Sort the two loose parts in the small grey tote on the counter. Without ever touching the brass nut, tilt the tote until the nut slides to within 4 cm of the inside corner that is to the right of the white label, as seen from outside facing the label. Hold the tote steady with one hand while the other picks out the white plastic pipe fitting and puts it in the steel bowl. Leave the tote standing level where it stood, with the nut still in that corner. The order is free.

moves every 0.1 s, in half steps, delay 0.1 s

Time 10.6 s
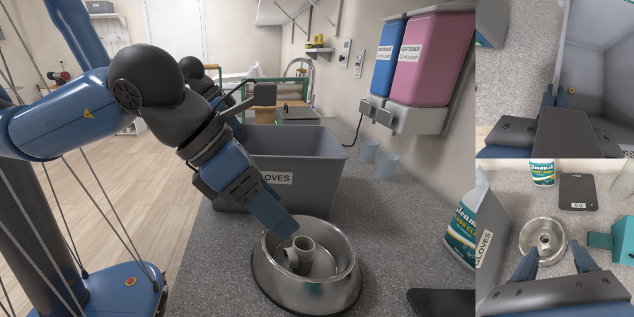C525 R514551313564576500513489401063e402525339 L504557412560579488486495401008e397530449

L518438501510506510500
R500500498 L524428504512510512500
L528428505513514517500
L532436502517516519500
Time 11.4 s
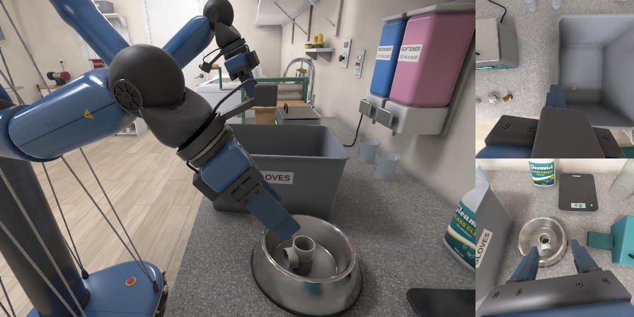C525 R514551313564576499513489401063e402525339 L515531413541591498470511405000e422514440

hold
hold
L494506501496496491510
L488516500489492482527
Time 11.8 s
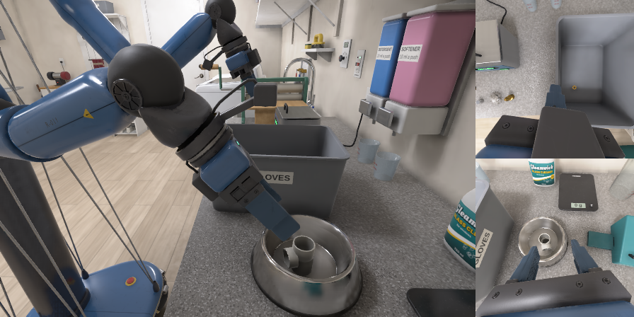C525 R514551313564576500513489401063e402525339 L515531413541591498470512405000e424513439

L480524500483490472500
L473526501478488465540
L471526501476488463500
L473524501478490465519
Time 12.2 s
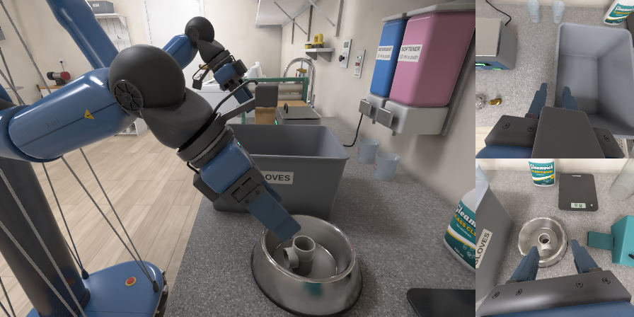C525 R514552313564576500513489401063e402525339 L510537413560579491480504402039e410523444

L479518502483492472500
L486514501487496479500
L494508501494498489500
L498504500
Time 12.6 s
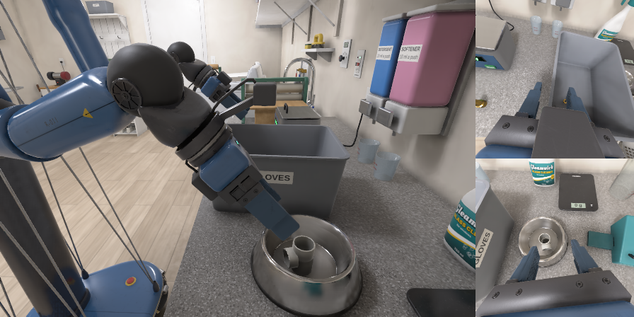C525 R514551313564576500513489401063e402525339 L506541413575565485484496401051e394531450

L500500500498500500500
L500500500
hold
hold
L498518500
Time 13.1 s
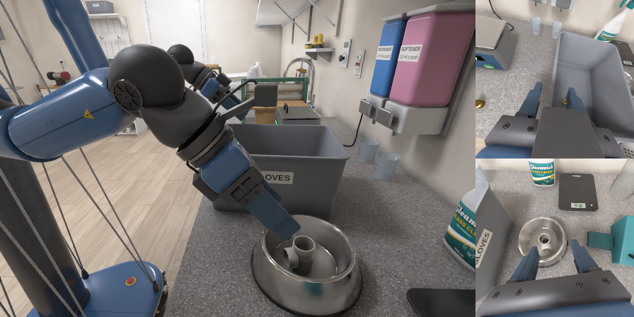C525 R514551313564576500513489401063e402525339 L506541413575564485485495401051e392532450

L500538500
L500548498
L498550500500500500460
L498546500500500500460
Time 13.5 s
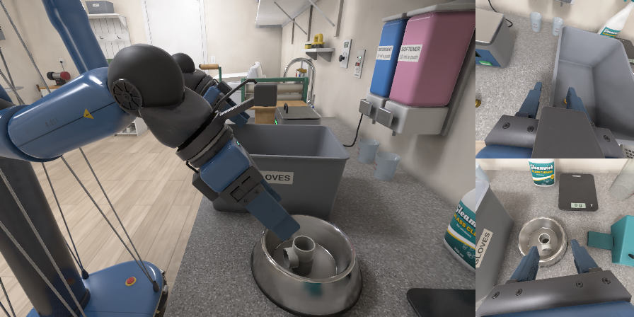C525 R514551313564576500513489401063e402525339 L506548413575564485485495401051e391532451

L500536500500500500460
L500520500
L498506500500500500464
hold
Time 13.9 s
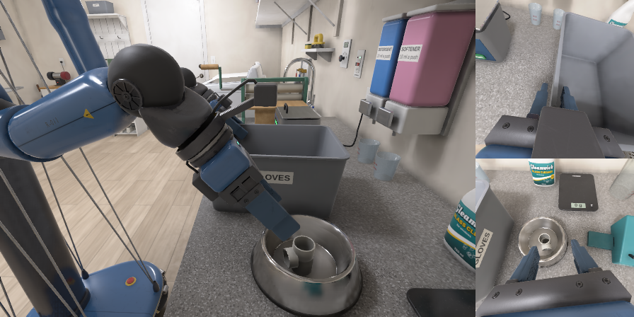C525 R514551313564576500513489401063e402525339 L506556413575564485484495401021e389533451

hold
L500500500
hold
hold
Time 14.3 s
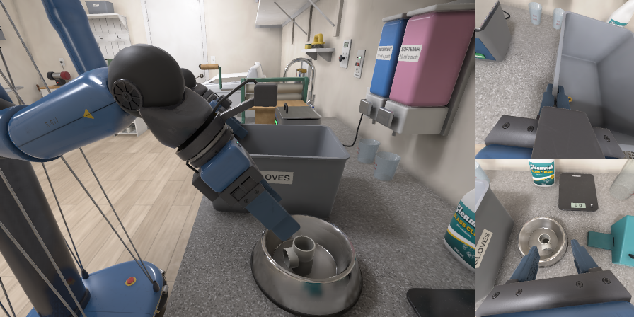C525 R514551313564576500513489401063e402525339 L506556413575564485485494401008e389533452

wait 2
L502480498506500503500
L507456497509500506500
L512436492510500512500
L516422489512500514500
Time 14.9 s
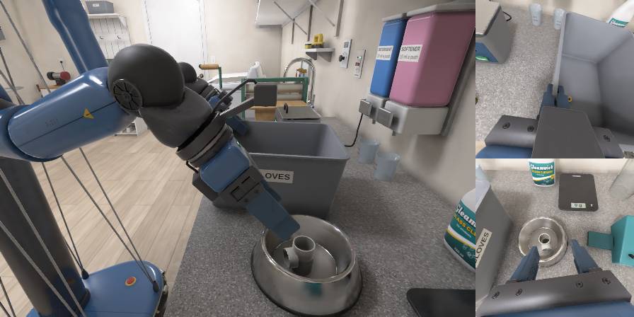C525 R514551313564576499513489401063e402525339 L506552413573567487485498401008e392532450

L523420486515500517500
L525426484517500519500
L526432482515500517500
L524438480513500517500
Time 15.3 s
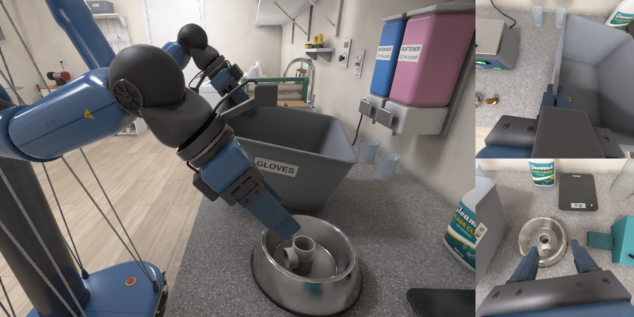C525 R514551313564576499513489401063e402525339 L511536410562579497484509402008e409524442

L524446480512500514500
L526452482510500512500
L524458482508500510500
L522462482506500509500
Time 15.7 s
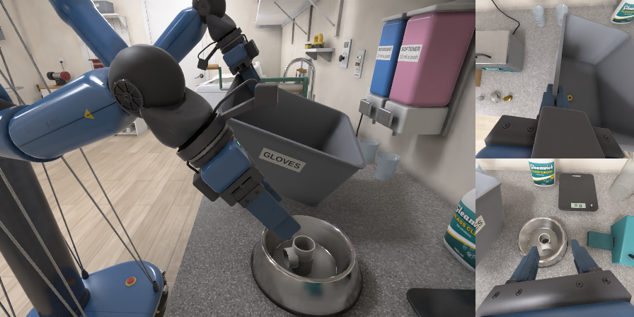C525 R514552313564576499513489401063e402525339 L517524406550586507482518403008e423511433

L522466482506500509500
L519470483506500509500
L517474487507500507500
L514478488505500507500
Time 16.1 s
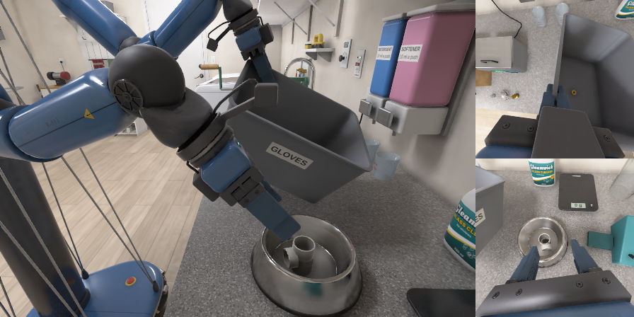C525 R514552313564576499513489401063e402525339 L522518402543589514480524405008e432499427

L512482488503500507500
L510486492501500504500
L505490495
L500494498500500500500
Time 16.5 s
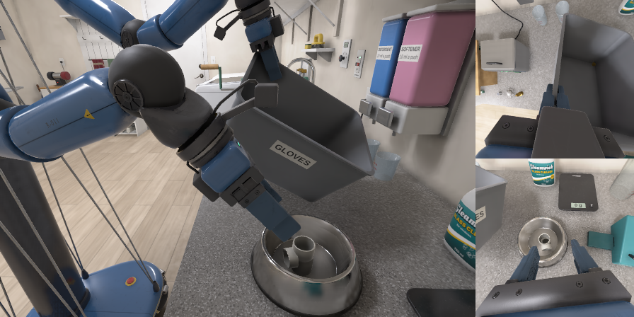C525 R514552313564576500513489401063e402525339 L525514400537591518479527406008e437490424

hold
hold
hold
hold
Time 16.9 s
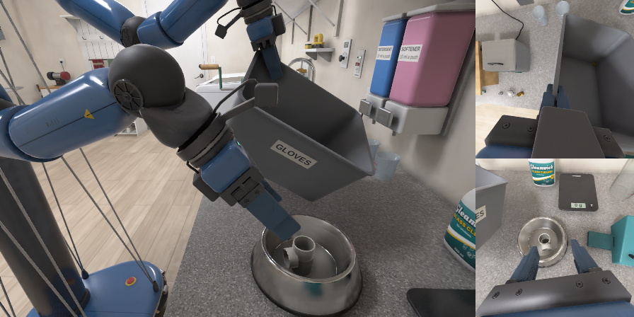C525 R514552313564576500513489401063e402525339 L525514400537591519479528406008e437489423

L486510508493500495500
L474522518488500488500
L465536526483500483500
L458544529480498478500
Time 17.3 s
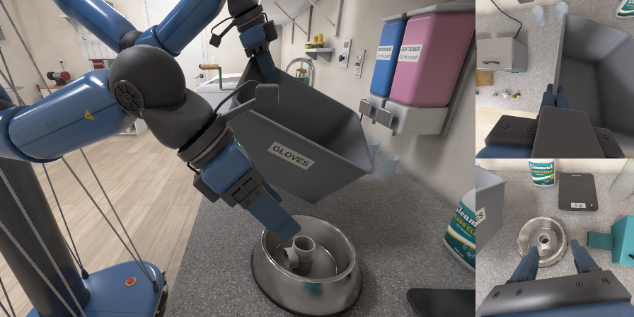C525 R514552313564577500513489401063e402525339 L522518402543589513480524405008e433497426

L456552529480498478500
L459556525480498478500
L464560522480498476500
L466564518480498478500
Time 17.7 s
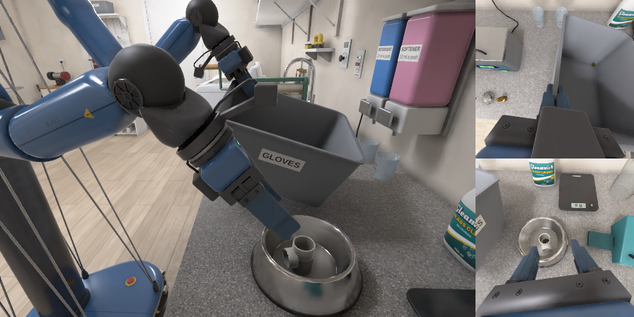C525 R514551313564576500513489401063e402525339 L513530408558581501485512402008e417517436

L469566517480500478500
L473568513480500478500
L478566510483500483500
L483562505486500487500
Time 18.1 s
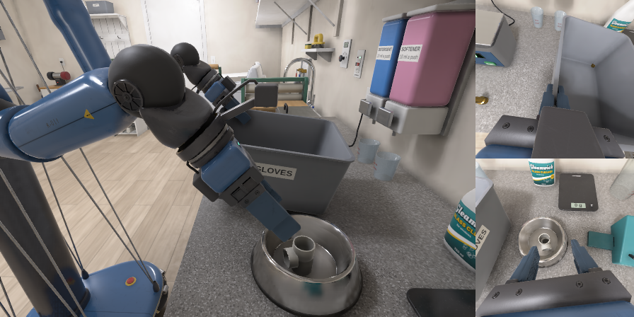C525 R514551313564576500513489401063e402525339 L507546411571569490487500401008e397530447

L489552504491500492500
L493540505496500497500
L498522502
hold
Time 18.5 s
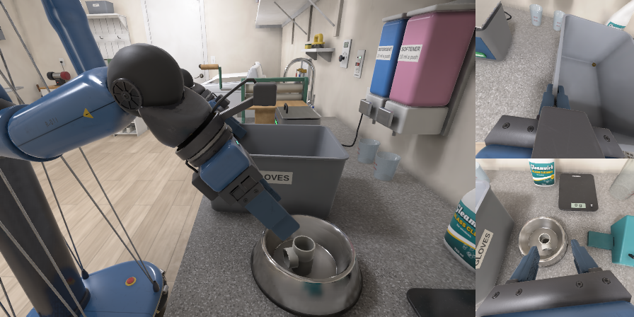C525 R514551313565576500513489401063e402525339 L504556412576563485486494401008e388533452

hold
hold
L500500500500500502500
hold
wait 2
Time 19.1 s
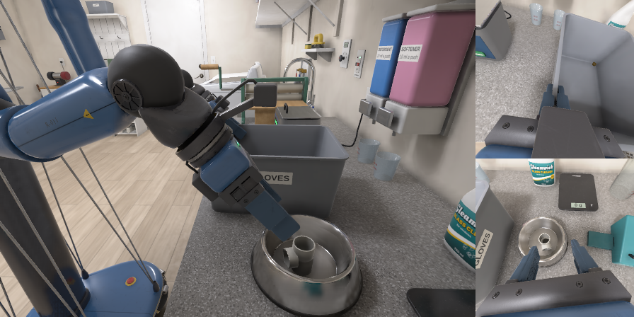C525 R514552313564576500513489401063e402525339 L504556412576563485486494401008e388533452

L500500500500500500534
hold
hold
hold
hold
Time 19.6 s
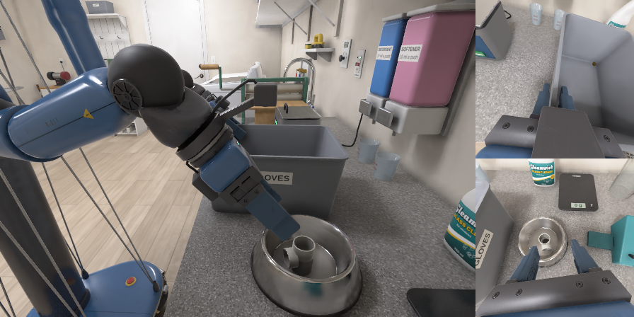C525 R514551313564576500513489401063e402525339 L505556412576563485486494401029e388533452

hold
L500490500502500500504
L500472500504500503500
L496450501502500502505
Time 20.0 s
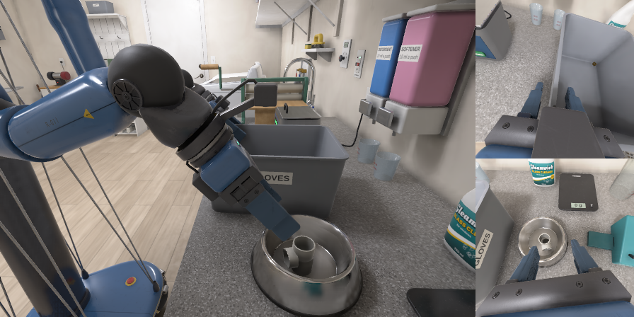C525 R514551313564576500513489401063e402525339 L505555412576563486486494401046e388533451

L487428506
L472422511
L450432519
L435448525
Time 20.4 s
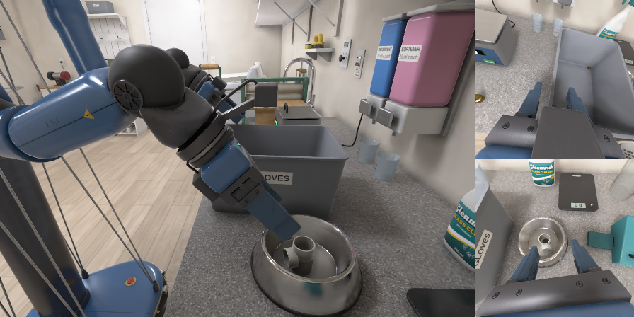C525 R514552313564576500513489401063e402525339 L501541413576564486486495401051e389533451

L437460523
L452472518
L478488508
hold
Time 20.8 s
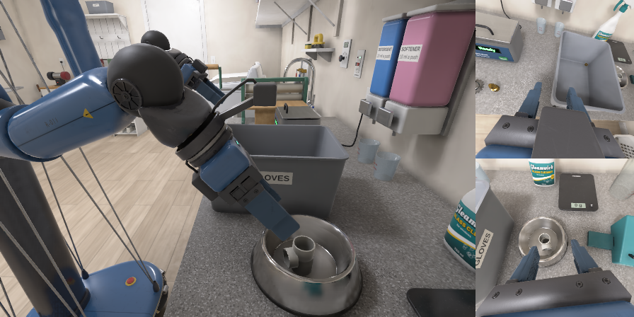C525 R514551313565576500513489401063e402525339 L488531418576564486486495401051e382535454

L502502498
hold
hold
hold
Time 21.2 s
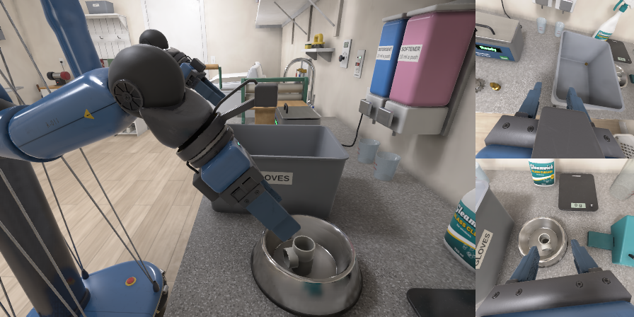C525 R514552313564577500513489401063e402525339 L488531418575564486486495401051e381535454

hold
hold
hold
hold
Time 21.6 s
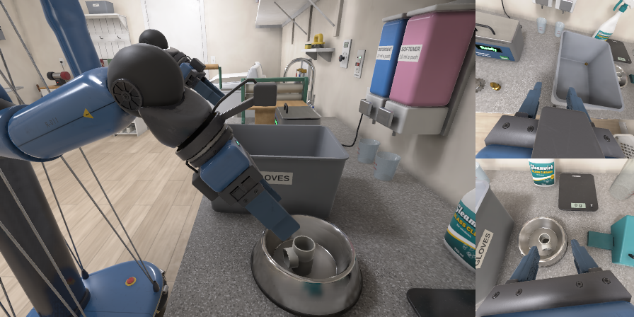C525 R514551313564576500513489401063e402525339 L488531418575564486486495401051e381535454

hold
hold
hold
hold
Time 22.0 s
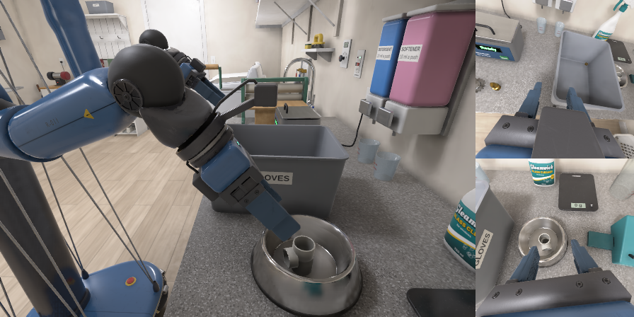C525 R514551313564576500513489401063e402525339 L488531418575564486486495401051e381535454

hold
hold
hold
hold
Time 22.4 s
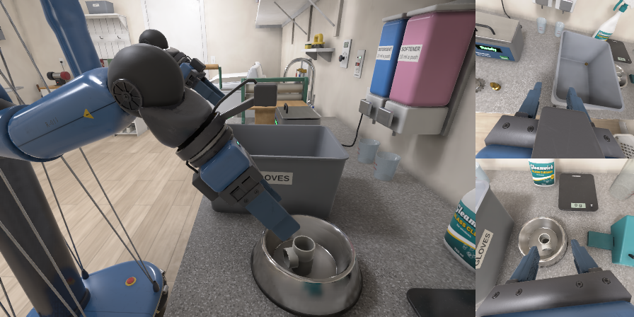C525 R514551313564576500513489401063e402525339 L488531418575564486486495401051e381535454

done
